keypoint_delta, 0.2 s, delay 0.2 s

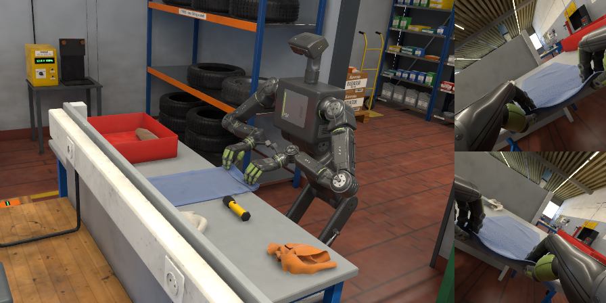R 74 797 1890, -32 85 -41, -74 -50 -46, 2, tips 14 36 126, 20 55 127, 4 53 126, -13 47 122, -27 49 109. L 155 796 1764, -50 86 -10, 74 49 46, 4, tips 15 -37 124, 21 -56 125, 4 -56 125, -12 -52 122, -28 -53 109. Base. Camera 1670, 3 36 93, 100 -8 0

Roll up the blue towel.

R466482479552519533555533535t503524491i500484494m501494497r500500500l500500500 L463480478553518532556533534t501493498i500502499m500502499r500500500l500500500 B500500500
